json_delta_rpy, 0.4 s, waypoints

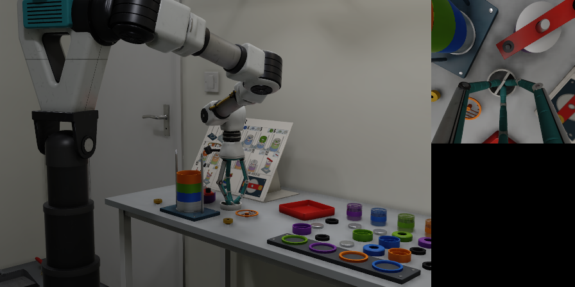R 608 -159 822, 0 0 -100, 95 -32 0, 8, tips 0 -13 200, 9 6 200, -6 4 200. Base. Camera -1041 -951 1283, 88 45 -14, 46 -89 -1

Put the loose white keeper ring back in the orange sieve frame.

{"arm": {"position": {"x": 0.2, "y": 0.9, "z": 11.5}, "grip": 0.00, "thumb": {"thumb_x": 0.0, "thumb_y": 8.0, "thumb_z": -2.0}, "index": {"index_x": -8.0, "index_y": -5.0, "index_z": -3.0}, "middle": {"middle_x": 5.6, "middle_y": -5.0, "middle_z": -3.5}}}
